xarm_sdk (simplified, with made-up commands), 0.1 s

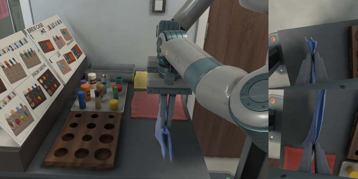R 380 21 149, 0 0 -100, 100 0 0, 7. L 385 180 150, 0 1 -100, 100 0 0, 8. Base. Camera 473 767 571, 2 -89 -46, -100 -3 1
right.set_servo_cartesian([380.4, 21.4, 148.5, 180.0, 0.1, 89.9])
right.set_gripper_position(49)
left.set_servo_cartesian([385.2, 180.5, 149.8, -180.0, -0.4, 89.9])
left.set_gripper_position(53)
base.move(0.0, 0.0, 0.0)

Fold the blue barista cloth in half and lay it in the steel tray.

right.set_servo_cartesian([379.9, 20.9, 154.7, 180.3, 0.2, 89.9])
left.set_servo_cartesian([384.8, 181.2, 155.4, -179.8, -0.5, 89.9])
left.set_gripper_position(51)
base.move(0.0, 0.2, 0.0)
